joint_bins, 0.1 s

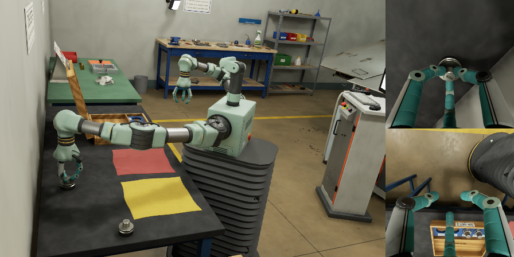R joints 119 60 -95 108 -118 131 77, 419 -332 151, 0 0 -100, -25 97 0, 50, tips 0 -33 147, 28 16 146, -29 17 147. L joints 107 63 -106 52 -122 115 52, 495 616 45, 0 0 -100, -21 98 0, 17, tips 0 16 145, 15 -8 145, -15 -9 145. Torso joints 247. Base. Camera -331 1560 761, 31 -88 -36, -92 -37 10

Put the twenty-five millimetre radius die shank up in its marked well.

128 128 128 128 128 128 128 89 128 128 128 128 128 128 128 128 128 133 126 126 127 126 133 126 5 128 128 128 128 128 128 128 128 128 128 128 128 128
